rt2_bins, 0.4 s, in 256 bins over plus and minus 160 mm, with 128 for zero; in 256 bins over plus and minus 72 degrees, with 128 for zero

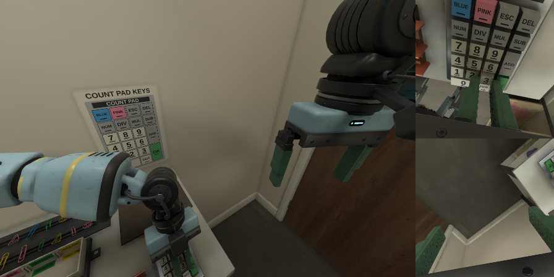R 385 -197 305, 0 0 -100, 0 100 0, 110. L 370 38 49, -33 -16 -93, 45 -89 0, 15. Base. Camera 224 -8 475, 87 -8 -49, -9 -100 0

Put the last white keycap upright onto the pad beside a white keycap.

0 128 128 128 128 128 128 0 128 128 128 127 128 128 185 128 128 128
